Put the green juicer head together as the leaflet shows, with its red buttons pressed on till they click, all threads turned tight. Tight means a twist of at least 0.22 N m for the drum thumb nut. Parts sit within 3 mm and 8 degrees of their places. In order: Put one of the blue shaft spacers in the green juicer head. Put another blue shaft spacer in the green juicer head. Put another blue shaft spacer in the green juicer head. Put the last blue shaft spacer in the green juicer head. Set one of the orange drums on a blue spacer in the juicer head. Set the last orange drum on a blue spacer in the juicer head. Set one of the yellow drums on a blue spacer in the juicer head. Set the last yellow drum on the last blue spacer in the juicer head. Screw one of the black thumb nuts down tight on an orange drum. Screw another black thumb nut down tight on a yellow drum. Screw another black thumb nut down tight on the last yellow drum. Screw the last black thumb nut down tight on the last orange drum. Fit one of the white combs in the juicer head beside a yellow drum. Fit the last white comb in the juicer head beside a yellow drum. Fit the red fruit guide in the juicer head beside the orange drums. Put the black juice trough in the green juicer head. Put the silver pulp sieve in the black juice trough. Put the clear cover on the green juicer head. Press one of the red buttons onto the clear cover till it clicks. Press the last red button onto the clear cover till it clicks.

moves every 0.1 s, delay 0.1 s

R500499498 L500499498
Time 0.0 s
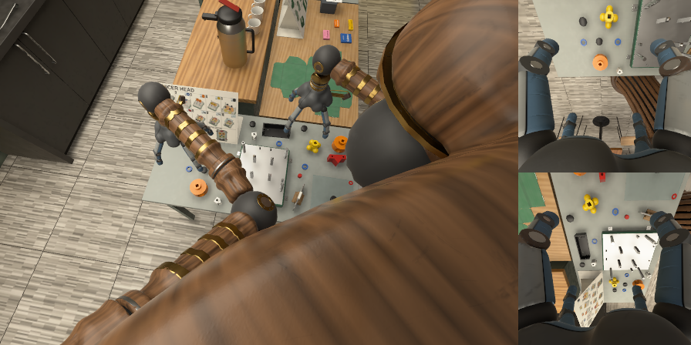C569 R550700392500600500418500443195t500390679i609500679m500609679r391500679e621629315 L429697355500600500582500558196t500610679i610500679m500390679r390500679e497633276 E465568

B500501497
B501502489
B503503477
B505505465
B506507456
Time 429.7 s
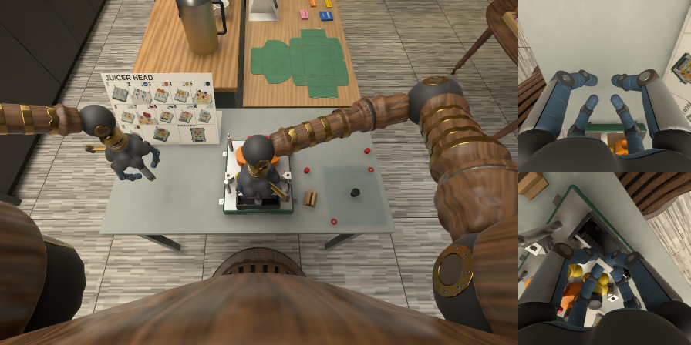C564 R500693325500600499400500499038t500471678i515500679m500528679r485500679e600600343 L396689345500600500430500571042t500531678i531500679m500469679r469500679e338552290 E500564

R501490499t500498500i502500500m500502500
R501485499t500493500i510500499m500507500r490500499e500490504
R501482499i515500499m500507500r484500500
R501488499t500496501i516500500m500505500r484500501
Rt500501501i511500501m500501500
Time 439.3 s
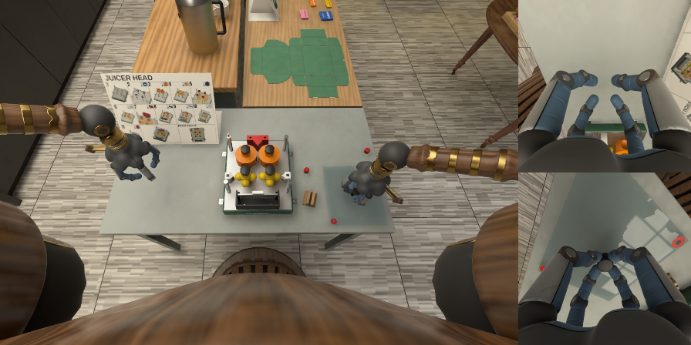C564 R596710333500600500401500516024t500480678i522500678m500523678r479500679e665580282 L395689346500600500430500571042t500531678i531500679m500469679r469500679e337552290 E500564

R499466500
R491460501500504500500
R482459503500509500500
R469457506500514500500e494490518
R459455509500518500500e490496526
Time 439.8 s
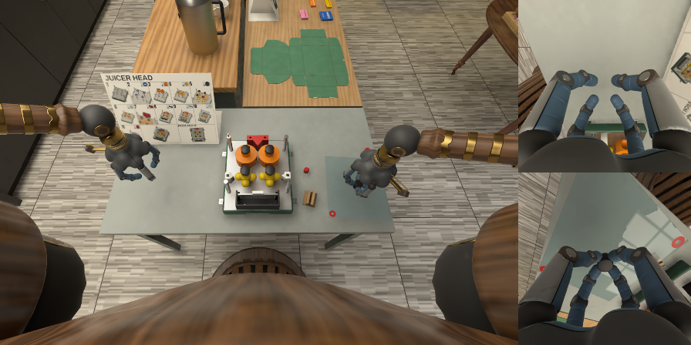C564 R588689335500600500404500529024t500480678i522500678m500523678r479500679e665570285 L395689346500600500430500571042t500531678i531500679m500469679r469500679e337552291 E500564

R454456510500520500500e487501531
R453458510500521500500e484503535
R451462510500523500500e479505541
R449468511500524501500e473510544
R444482512500526501500e466521548
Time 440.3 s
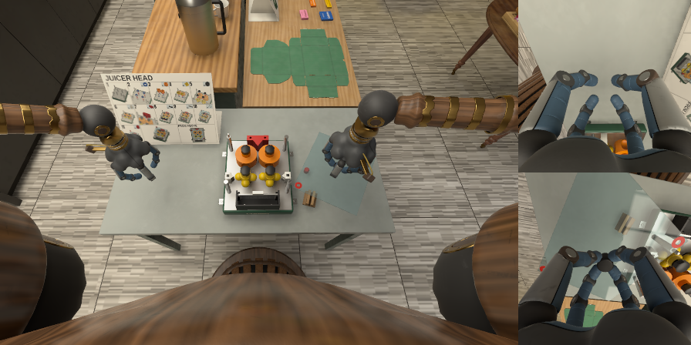C564 R561668341501600500425500566024t500480677i522500678m500523678r479500679e655572305 L396689346500600500430500571042t500531678i531500679m500469679r469500679e337552290 E500564

R440494513500528501500e457528551
R438499513500528500500e452530550
R438499513501529500500e449527546
R438499513501529501500e447524541
R439498512501528501500e446522536
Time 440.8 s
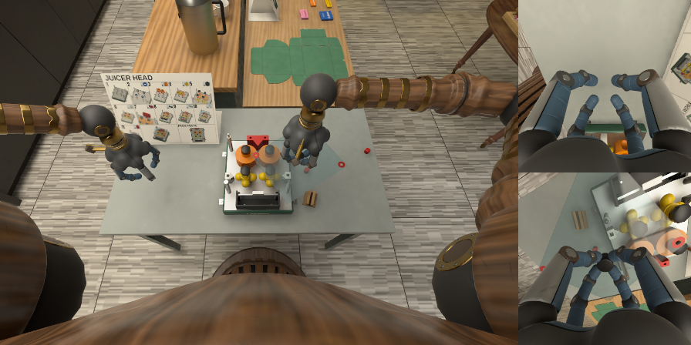C564 R524666350501600499475501597024t500480677i522501678m500523678r479500679e629586331 L396689345500600500430500571042t500531678i531500679m500469679r469500679e337551290 E500564

R443498511501527501500e446520530
R448499511501525501500e450517524
R458501509501521501500e459513517
R469503507501515501500e469510511
R484506504501508501500e483508505
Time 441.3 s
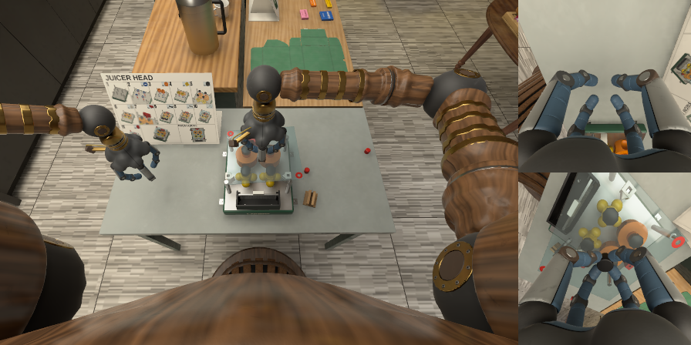C564 R500668355501600499514500599024t500480677i522501678m500523678r479500679e604595343 L396689345500600500430500571042t500531678i531500679m500469679r469500679e338551290 E500564

R496508501501503501500e495506500
R502505499
hold
hold
hold
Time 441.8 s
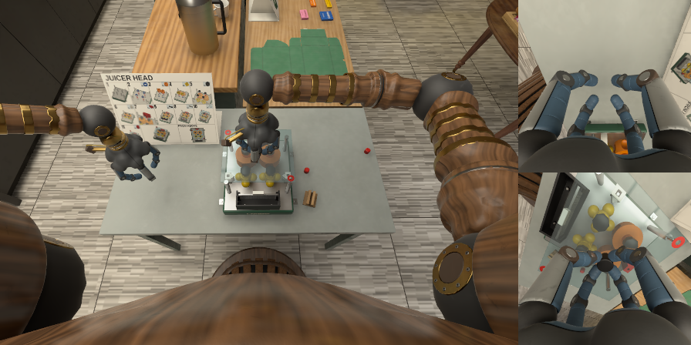C564 R499670355500600500515500599024t500480677i522501678m500523678r479500679e602597343 L396689345500600500430500571042t500531678i531500679m500469679r469500679e337552290 E500564

hold
hold
R502498499
hold
R502498499
Rt500533476r550501456
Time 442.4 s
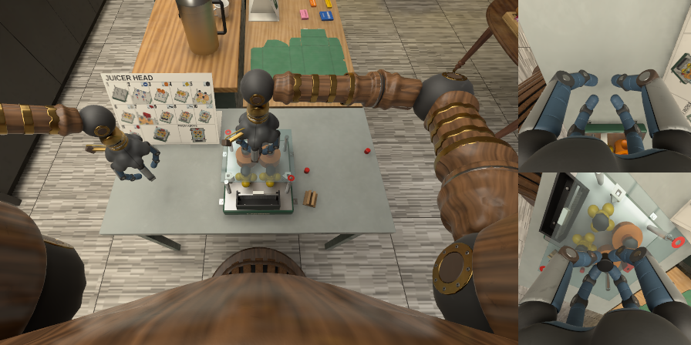C564 R500670355500600500515500599024t500480677i522501678m500523678r479500679e603597343 L396689345500600500430500571042t500531678i531500679m500469679r469500679e338552290 E500564

hold
hold
R501499498
R501501498501500500500
R500503499
R500504499
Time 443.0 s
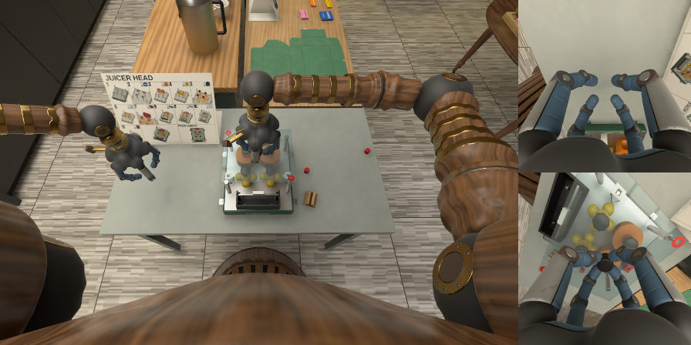C564 R499671355500600501515499599024t500480677i522500678m500523678r479500679e603597343 L396689345500600500430500571042t500531678i531500679m500469679r469500679e338552290 E500564

R501504498
R501504498
R501504499
R501504499
R501503499
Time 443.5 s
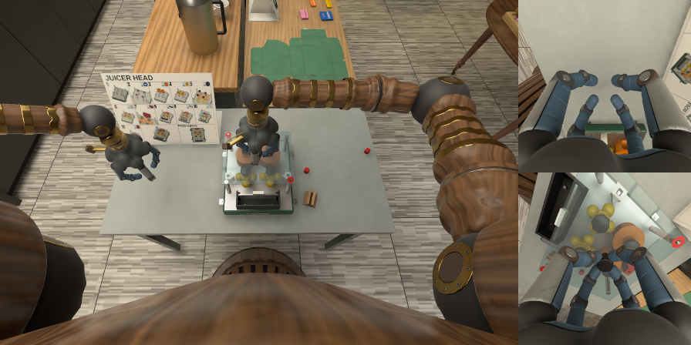C564 R499675355501600501515499599024t500480677i522500678m500523678r479500679e603599342 L396689345500600500430500571042t500531678i531500679m500469679r469500679e338552290 E500564

R501503499
R501504499
R501503499
R501501499
hold
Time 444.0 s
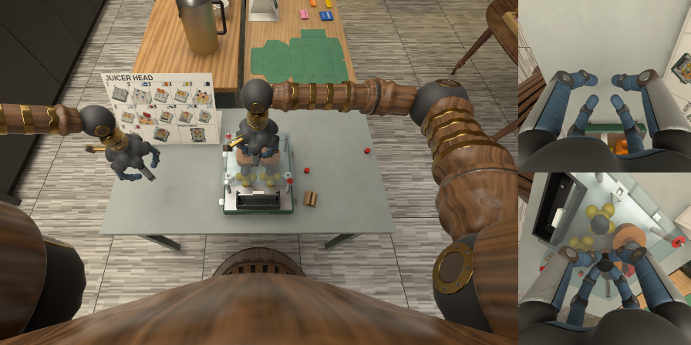C564 R499676356500600501515499599025t500479678i523500679m500523679r478500679e602600342 L396689345500600500430500571042t500531678i531500679m500469679r469500679e338552290 E500564

hold
R501501499t500521487i467500478m500466477r534500477
Rt500504498i494500497m500493497r507500497
Rt500499500i501500500m500501500r499500500
Rt500499500i501500500m500501500r499500500
R501500498t500499499i501500499m500501499r499500499
R501499498t500498499i502500499m500502499r499500499
R501496499t500494500i505500500m500504500r494500500
R501490499t500493501i505500500m500505500r493500500e499494503
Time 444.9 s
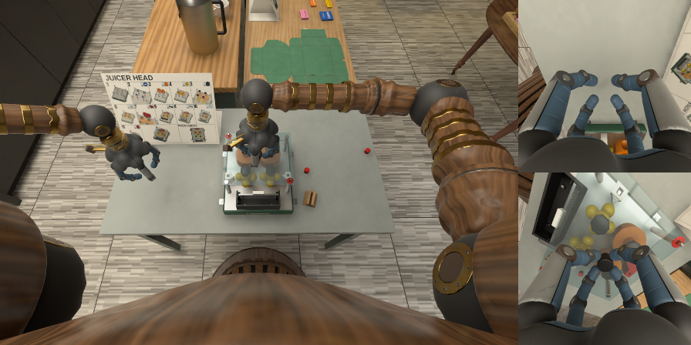C564 R499675355501600501515499599035t500473678i527501678m500528678r473500679e602600342 L396689345500600500430500571042t500531678i531500679m500469679r469500679e338552290 E500564

R501484499t500496501m500503500r495500500e500489505
R501482499i501500500m500501500
R501488499
hold
Rt500499500
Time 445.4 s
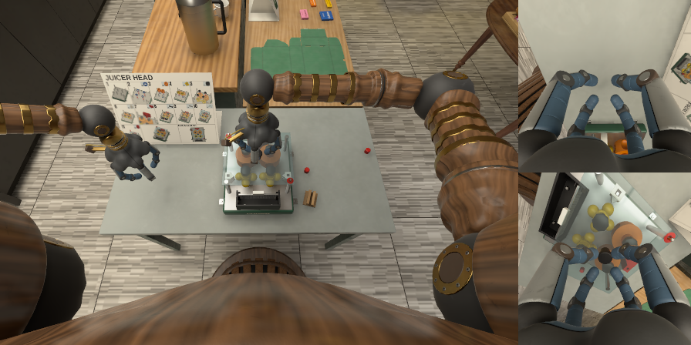C564 R499669355500600501515499599040t500471678i530501678m500530679r470500679e603596343 L396689345500600500430500571042t500531678i531500679m500469679r469500679e338551290 E500564

hold
R502498499t500502500i498499500m500498500r502500500
R505492499501498500500t500504499i495499498m500494498r506500498
R511487500501496500500t500515493i478500489m500478489r523500489
R525490501500493500500t500501500i497500499m500497499r503500499
R540497502499489500500t500512494i483500491m500483491r517500491e535489486
R552505503499485500500t500493504i511500506m500511506r489500506e544489479
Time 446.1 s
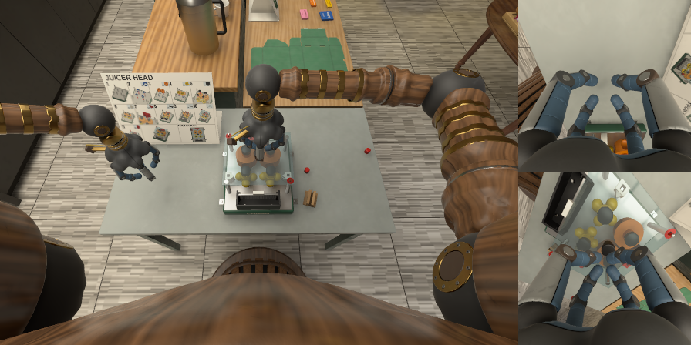C564 R507666356500600501506499600020t500478676i518500674m500518674r482500674e613592340 L396689345500600500430500571042t500531678i531500679m500469679r469500679e338551290 E500564

R558512504500482500500t500504498i494500497m500494497r507500497e548492472
R560516504500482500500t500491505i512500507m500512507r488500507e547492469
R558518503499482500500t500495503i508500504m500508504r492500504e543492468
R554525503499483500500e534496470
R547534504500486499500e526501474
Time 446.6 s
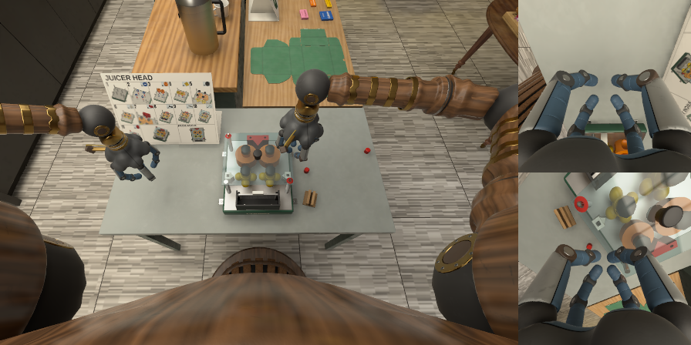C564 R538674358499600500473499596030t500474678i524500678m500524678r476500678e638588322 L396689345500600500430500571042t500531678i531500679m500469679r469500679e337551290 E500564

R533544502500490499500e513513481
R519550501500494500500e502520489
R508547500e495521495
R502538499
R500526498
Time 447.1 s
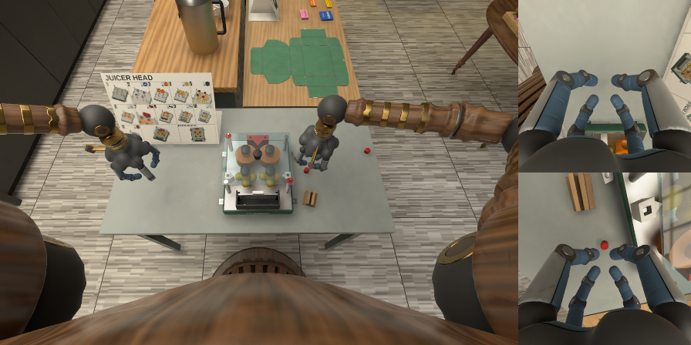C564 R551701360499600500460500592034t500473679i526500679m500527679r474500679e640598316 L396689345500600500430500571042t500531678i531500679m500469679r469500679e337552290 E500564

R500517498
R501508498
hold
hold
hold
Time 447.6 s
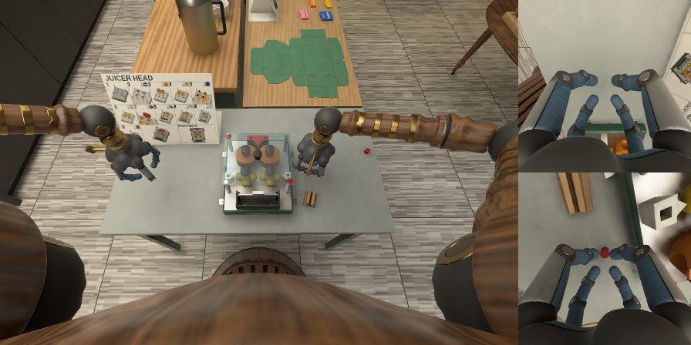C564 R551706359500600500460500592034t500473679i526500679m500527679r474500679e639601315 L396689345500600500430500571042t500531678i531500679m500469679r469500679e337552290 E500564

R500505500
R500512500500500499500
R500518500
R501520499e494509502
R501515499
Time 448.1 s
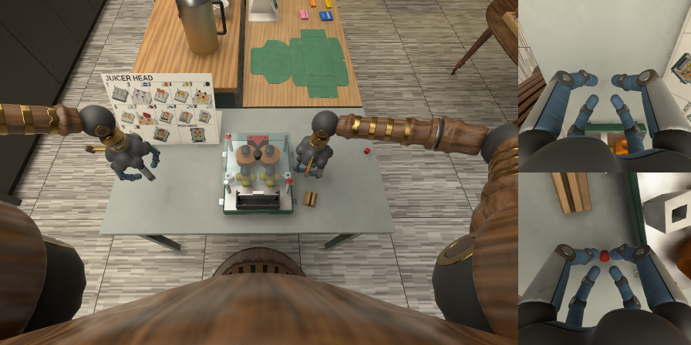C564 R551713360501600500460500592034t500473679i527500679m500527679r474500679e637604315 L396689345500600500430500571042t500531678i531500679m500469679r469500679e337552290 E500564

R501508500
R500503499
hold
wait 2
Rt500506500i496500500m500495500r505500500
hold
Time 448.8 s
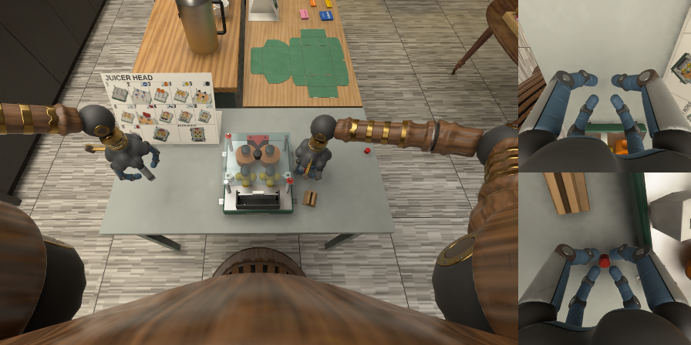C564 R551715360501600500460500592033t500473679i527500679m500527679r474500679e636605315 L396689345500600500430500571042t500531678i531500679m500469679r469500679e337551290 E500564

Rt500506500i495500500m500495500r505500500
Rt500506500i495500500m500495500r506500500
Rt500506500i495500500m500495500r505500500
Rt500506500i495500500m500495500r506500500
Rt500500499i495500500m500500499r502500499
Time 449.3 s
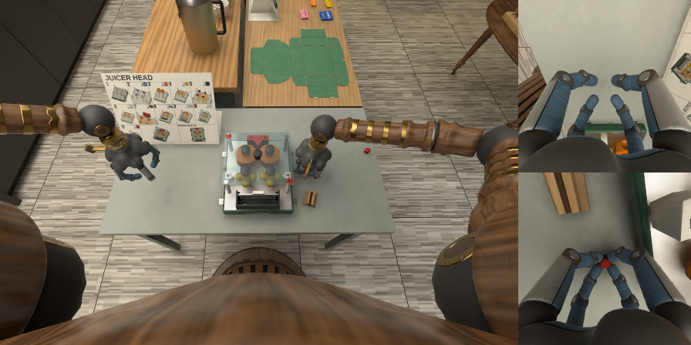C564 R551715360501600500460500592019t500482680i520500679m500520680r481500680e636605315 L396689345500600500430500571042t500531678i531500679m500469679r469500679e337551290 E500564

R501500499t500512493i485500492m500483491r516500491
Rt500522486i471500480m500468479r531500479
Rt500530479i460500468m500458468r541500468
Rt500529480i462500470m500459469
hold
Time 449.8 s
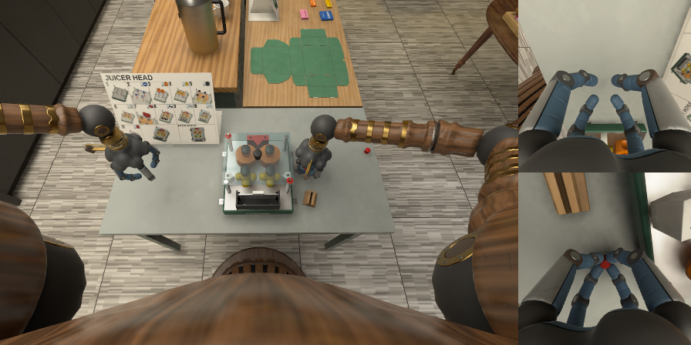C564 R551715360501600500460500592015t500485678i517500678m500519679r483501679e636605315 L396689345500600500430500571042t500531678i531500679m500469679r469500679e337551290 E500564

hold
R501494499
R501486499
R501477499
R500469500
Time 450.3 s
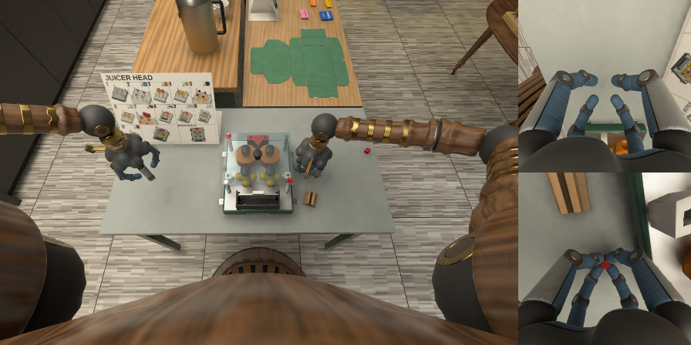C564 R551709360501600500460500592014t500485678i517500678m500519679r483501679e638602315 L396689345500600500430500571042t500531678i531500679m500469679r469500679e337551290 E500564

R498463500e504481506
R496458500e503477509
R490453502e499478512
R483449504e494477517
R474451505e486479523
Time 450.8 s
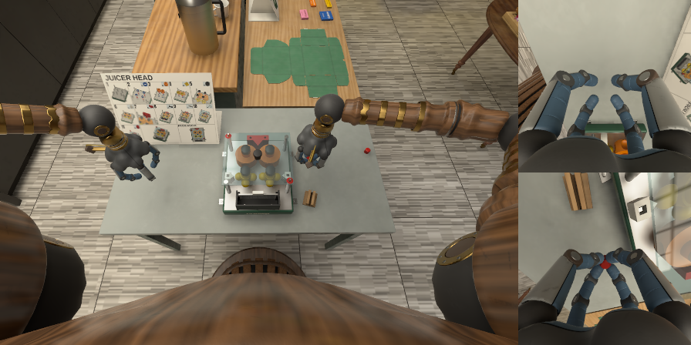C564 R547688361500600501460500592014t500485678i517500678m500519679r483501679e639590320 L396689345500600500430500571042t500531678i531500679m500469679r469500679e337552290 E500564

R465459507e476485529
R455473510t500527481i463502471e465493534
R448485512e457500535
R445492513e450504534
R445496512500499500500e448505531
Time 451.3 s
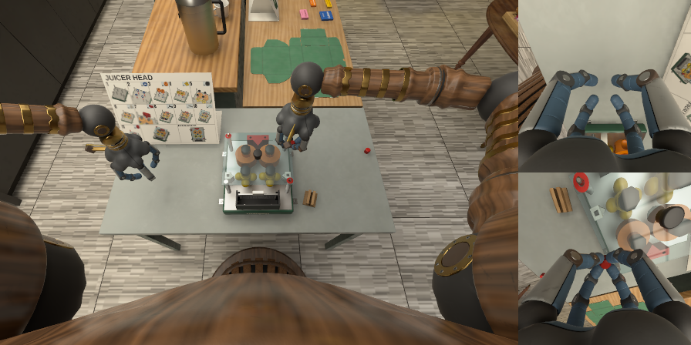C564 R521672367501600500460501592014t500485678i517500678m500519679r483501679e620587338 L396689345500600500430500571042t500531678i531500679m500469679r469500679e337551290 E500564

R445497512e449504527
R445497512e448502524
R446497512e449502520
R446497512e448502517
R449497512e449500514
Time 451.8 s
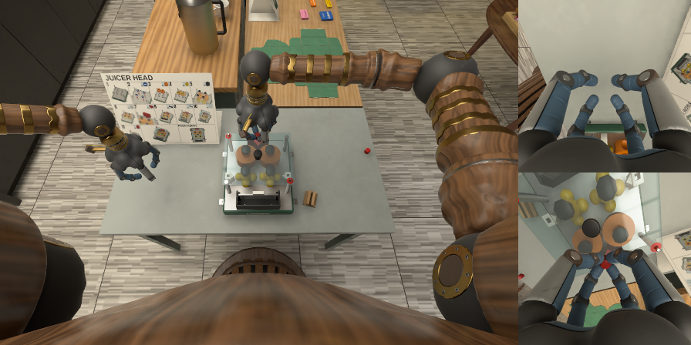C564 R493671374501600499459501591014t500485678i517500678m500519679r483501679e590588350 L396689345500600500430500571042t500531678i531500679m500469679r469500679e338552290 E500564

R453497511e452498511
R463500509
R474503506501499501500
R487506503
R497507500
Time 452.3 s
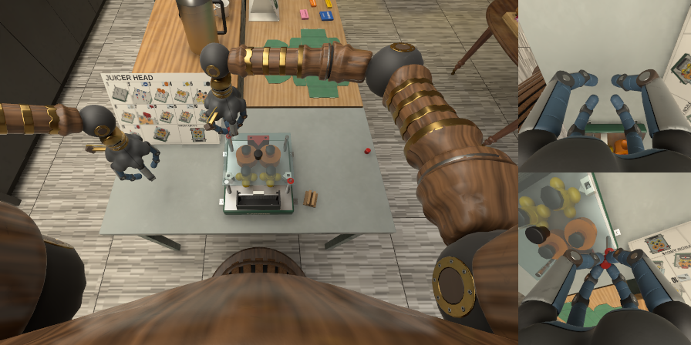C564 R472671379501600499459501591014t500485678i517500678m500519679r483501679e572588354 L396689345500600500430500571042t500531678i531500679m500469679r469500679e338551290 E500564

R501505499501500501500
hold
hold
hold
R501500499502500500500
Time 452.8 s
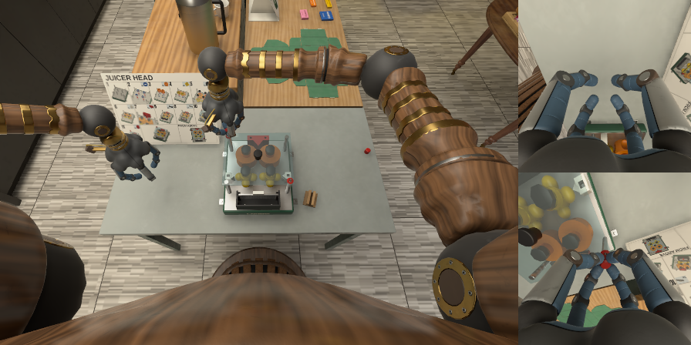C564 R471673379501600500459500591014t500485678i517500678m500519679r483501679e572589353 L396689345500600500430500571042t500531678i531500679m500469679r469500679e338551290 E500564

R501502498504500498500
R501503497503500498500t499526482m501459468
R501504498
R502505499
R501505499
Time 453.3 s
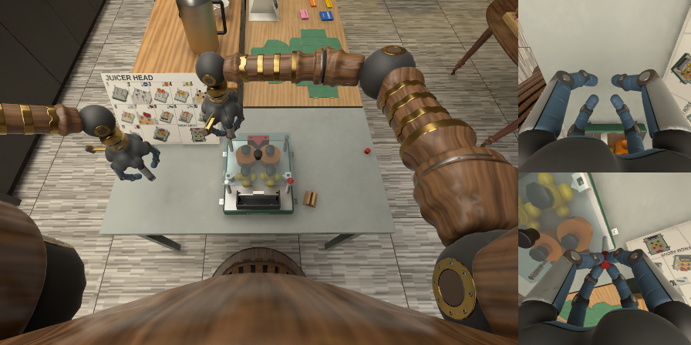C564 R472675379503600504459498591014t500485678i517500678m500519678r483500678e571590353 L396689345500600500430500571042t500531678i531500679m500469679r469500679e338551290 E500564

R501505499
R501504499
R501504499
R501503499
R501504499
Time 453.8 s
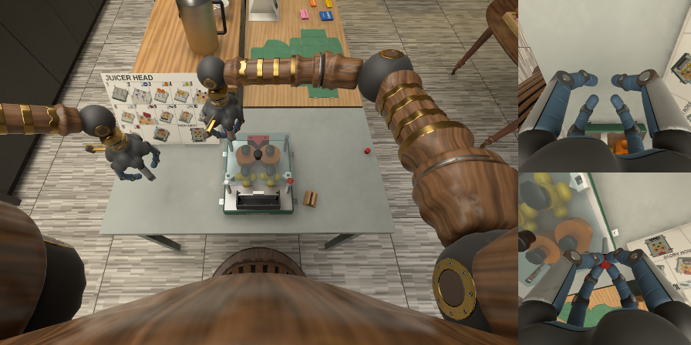C564 R472678379503600504459498591014t500485678i517500678m500519678r483500678e571591353 L396689345500600500430500571042t500531678i531500679m500469679r469500679e338551290 E500564

R501506499e497501500
R501508499
R501509499
R501511499t500528481i463500471m500460470
R501500500
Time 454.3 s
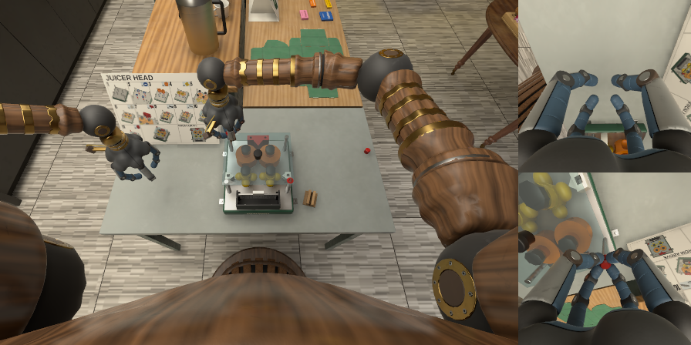C564 R471678379503600504459497591014t500485678i517500678m500519678r483500678e570591354 L396689346500600500430500571042t500531678i531500679m500469679r469500679e338552291 E500564

hold
hold
hold
hold
hold
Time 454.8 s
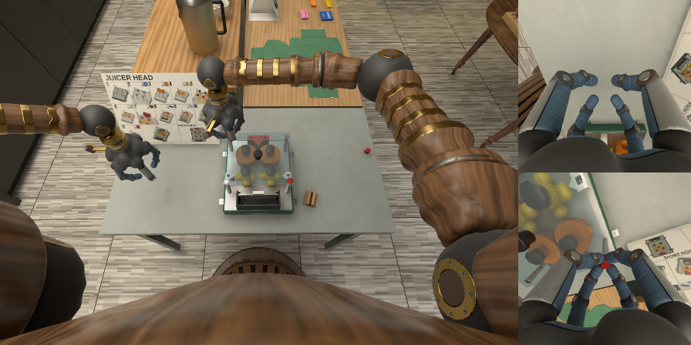C564 R472678379503600504459498591014t500485678i517500678m499519678r483500678e570591353 L396689345500600500430500571042t500531678i531500679m500469679r469500679e338551290 E500564

R501499499
R501497499
hold
R501497499501500500500
hold
